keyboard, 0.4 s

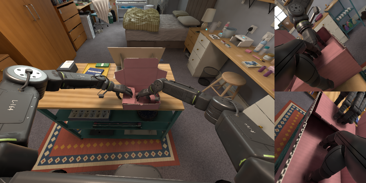R 46 585 418, 3 100 0, -97 3 24, 74, tips 13 -4 104, 18 82 106, 4 83 105, -10 82 102, -23 82 89. L -79 536 413, 31 95 1, -95 31 -1, 66, tips 12 0 104, 17 -78 105, 3 -79 105, -11 -78 102, -24 -80 90. Base. Camera 1401, 0 76 66, 100 0 0

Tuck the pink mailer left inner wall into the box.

R> z6 L> a8 f14 s1 j7 x13 thumb 0 -10 0 index 0 3 1 ring 0 9 0 little 0 10 2
